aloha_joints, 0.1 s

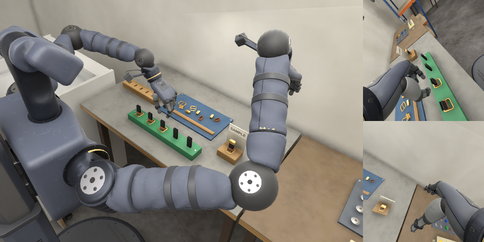R joints 118 54 -83 86 -95 90 -149, 579 -321 333, 0 0 -100, 100 0 0, 96, tips 15 -12 123, 21 106 124, 4 106 125, -13 107 122, -28 104 102. L joints 103 40 -99 109 110 -50 -18, 463 37 105, 0 0 -100, -14 99 0, 16, tips 15 -26 124, 15 -69 125, 6 -44 71, -10 -40 62, -22 -39 57. Torso joints 562. Base. Camera -74 -611 802, 53 54 -66, 73 -68 3
[1.792, 0.705, -1.730, 1.911, 1.912, -0.873, -0.313, 0.16, 0.015, -0.026, 0.124, 0.015, -0.069, 0.125, 0.006, -0.044, 0.071, -0.010, -0.040, 0.062, -0.022, -0.039, 0.057, 2.067, 0.942, -1.445, 1.496, -1.659, 1.569, -2.593, 1.00, 0.015, -0.012, 0.123, 0.021, 0.106, 0.124, 0.004, 0.106, 0.125, -0.013, 0.107, 0.122, -0.028, 0.104, 0.102, 0.562, 0.000, 0.000, 0.000]

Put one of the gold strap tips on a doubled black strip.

[1.796, 0.737, -1.733, 1.802, 1.953, -0.907, -0.377, 0.16, 0.015, -0.026, 0.124, 0.015, -0.068, 0.125, 0.006, -0.044, 0.073, -0.010, -0.040, 0.064, -0.021, -0.039, 0.059, 2.067, 0.941, -1.445, 1.495, -1.659, 1.569, -2.593, 1.00, 0.015, -0.012, 0.123, 0.021, 0.106, 0.124, 0.004, 0.106, 0.125, -0.013, 0.107, 0.122, -0.028, 0.104, 0.102, 0.562, 0.000, 0.000, 0.000]
